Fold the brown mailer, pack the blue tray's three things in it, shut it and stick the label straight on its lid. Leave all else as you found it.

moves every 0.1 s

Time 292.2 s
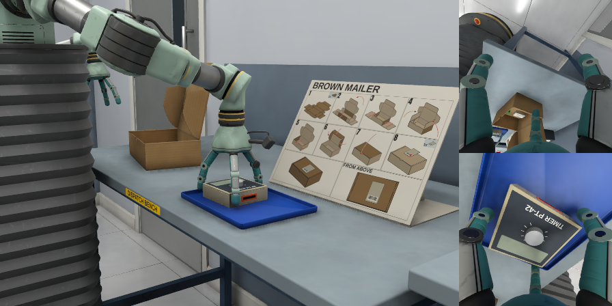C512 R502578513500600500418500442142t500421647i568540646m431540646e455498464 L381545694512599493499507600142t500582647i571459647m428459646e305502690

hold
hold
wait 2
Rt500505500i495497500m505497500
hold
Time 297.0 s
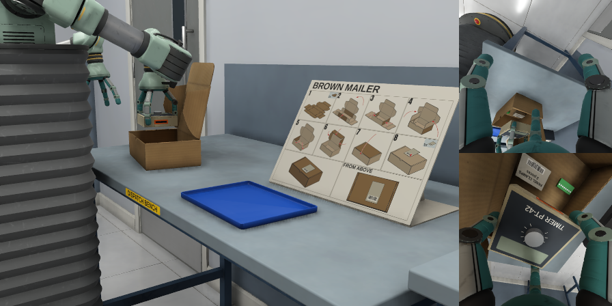C512 R439552633500600499407499463119t500433648i560533647m442533647e461505567 L381545694512599493499507600142t500582647i571459647m428459646e305502690

hold
hold
hold
hold
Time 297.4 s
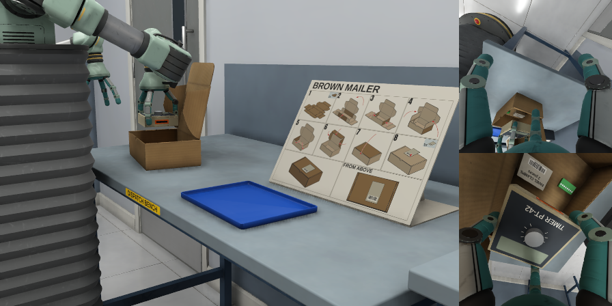C512 R440552633500600500407500463119t500433648i560533647m442533647e461505567 L381545694512599493499507600142t500582647i571459647m428459646e305502690

R499510500i476486501
R498523501
R498536500
R498541499
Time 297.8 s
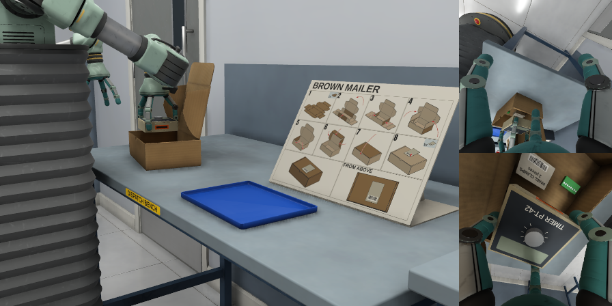C512 R440556634500600500407500463119t500433648i560533647m442533647e458510566 L381545694512599493499507600142t500582647i571459647m428459646e305502690

R499543498e478533495
R499542498
R499537498
R499530498
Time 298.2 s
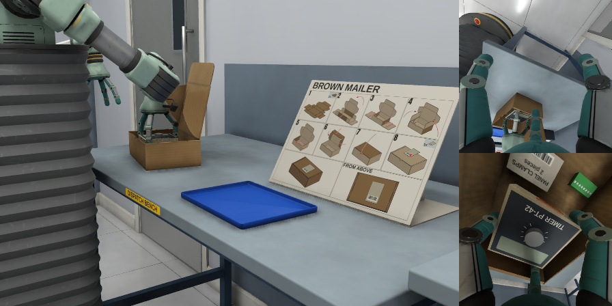C512 R439572634499600500407499463119t500433648i560533647m442533647e452520564 L381545694512599493499507600142t500582647i571459647m428459646e305502691

R500522498
R500515498
R500508499i475487501m524486500
hold
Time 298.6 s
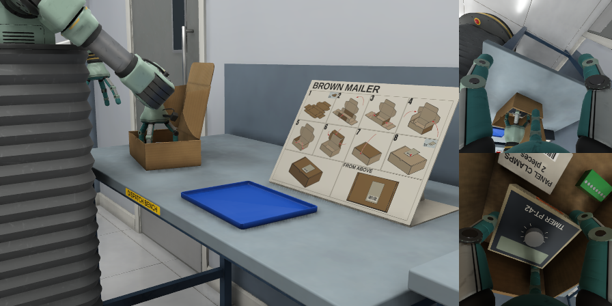C512 R439578634500600500407500463119t500433648i560533647m442533647e449523563 L381545694512599493499507600142t500582647i571459647m428459646e305502691

hold
hold
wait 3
R500498497
hold
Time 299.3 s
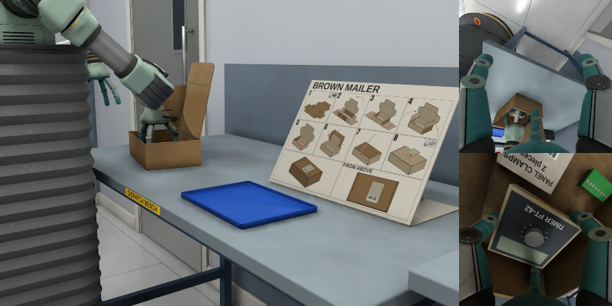C512 R439579633500600500407500463119t500433648i560533647m442532647e449523563 L381545694512599493499507600142t500582647i571459647m428459646e305502691

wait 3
Rt500508501i488494502m512493502
Rt500501500i500500501m500500501
Rt500498500i501501500m499501500
Rt500497500i502501500m498501500
